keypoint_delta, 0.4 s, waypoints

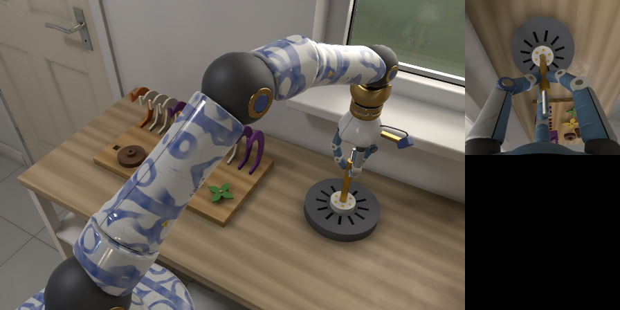R 246 657 668, 0 100 1, -92 0 -39, 10, tips 0 -10 146, 12 7 147, -12 7 146. Base. Camera 816, -1 68 73, 100 2 0

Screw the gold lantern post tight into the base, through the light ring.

R500502500492500497509500504t500513493i480488487m519490488 B500500500
